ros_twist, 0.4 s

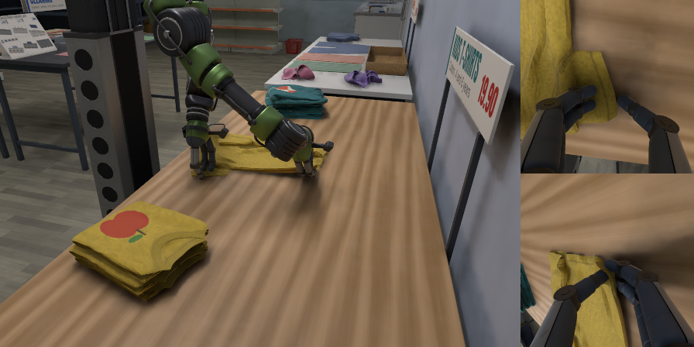R 580 -118 26, 15 53 -84, 4 -85 -53, 0, tips 0 -3 144, 12 4 147, -12 5 148. L 293 -203 18, 7 5 -100, 5 -100 -5, 29, tips 0 23 145, 12 -23 147, -12 -23 146. Base. Camera 735 -1097 504, -26 85 -45, 95 30 0

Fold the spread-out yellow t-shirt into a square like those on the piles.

right_twist: {linear: {x: 0.000, y: 0.000, z: 0.000}, angular: {x: 0.00, y: 0.00, z: 0.00}}
right_gripper: {position: 0.000}
right_thumb: {thumb_x: 0.000, thumb_y: 0.000, thumb_z: 0.000}
right_index: {index_x: 0.000, index_y: 0.000, index_z: 0.000}
right_middle: {middle_x: 0.000, middle_y: 0.000, middle_z: 0.000}
left_twist: {linear: {x: -0.001, y: 0.008, z: -0.002}, angular: {x: 0.00, y: 0.00, z: 0.00}}
left_gripper: {position: 0.020}
left_thumb: {thumb_x: 0.000, thumb_y: -0.013, thumb_z: -0.003}
left_index: {index_x: 0.000, index_y: 0.013, index_z: -0.001}
left_middle: {middle_x: 0.000, middle_y: 0.013, middle_z: -0.001}
cmd_vel: {linear: {x: 0.000, y: 0.000}, angular: {z: 0.000}}
